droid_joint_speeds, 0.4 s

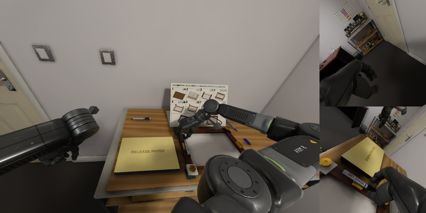R joints 90 124 -95 115 122 -61 -65, 229 -493 72, 0 0 -100, 72 70 0, 10, tips 15 33 124, 24 58 125, 6 58 125, -10 42 56, -22 42 51. L joints 103 -1 -96 88 66 -109 127, 487 -45 129, 5 2 -100, -74 -67 -5, 17, tips 15 -31 124, 23 -63 125, 6 -63 125, -10 -40 66, -21 -39 59. Torso joints 231. Base. Head -50 30. Camera 100 -73 537, 51 -66 -55, -76 -64 7

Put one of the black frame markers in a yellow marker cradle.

[0.00, -0.01, 0.00, -0.01, 0.00, 0.00, 0.00, 1.00, 0.000, 0.000, 0.000, 0.000, 0.000, 0.000, 0.000, 0.000, 0.000, 0.000, 0.000, 0.000, 0.000, 0.000, 0.000, 0.00, 0.00, 0.00, 0.00, 0.00, 0.00, 0.00, 0.83, 0.000, 0.000, 0.000, 0.000, 0.000, 0.000, 0.000, 0.000, 0.000, 0.000, 0.000, 0.000, 0.000, 0.000, 0.000, 0.000, 0.000, 0.000, 0.000, 0.00, 0.00]
